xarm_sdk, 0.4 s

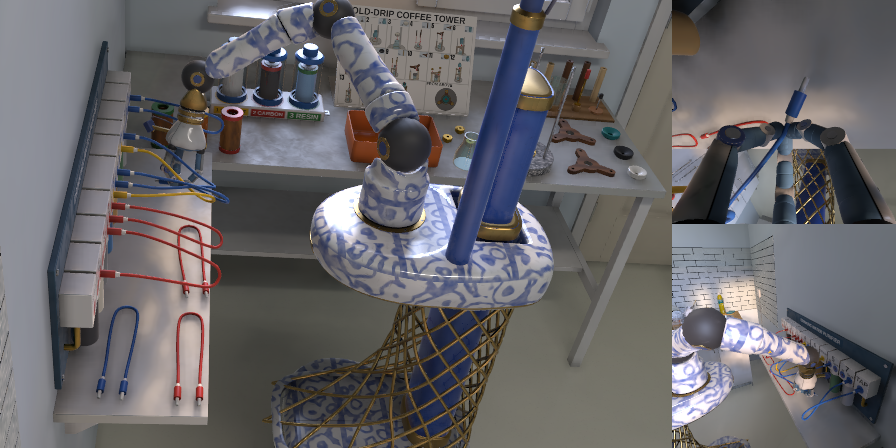R 518 -171 74, 14 32 -94, -73 -61 -32, 0, tips 0 -8 143, 6 5 142, -5 4 142. Base. Camera 508 1518 1253, -17 -79 -59, -98 11 14
arm.set_servo_cartesian([517.9, -170.9, 73.5, -161.4, 8.9, -47.2])
arm.set_gripper_position(0)
arm.move_thumb(0.0, -8.2, 142.7)
arm.move_index(6.0, 4.7, 142.4)
arm.move_middle(-4.7, 3.9, 141.7)
base.move(0.0, 0.0, 0.0)

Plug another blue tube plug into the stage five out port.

arm.set_servo_cartesian([502.1, -208.9, 134.5, -181.4, -4.8, -45.0])
arm.move_thumb(0.0, 3.3, 136.4)
arm.move_index(-9.0, -5.1, 131.8)
arm.move_middle(8.6, -4.8, 131.7)
base.move(-0.1, 0.0, 0.0)
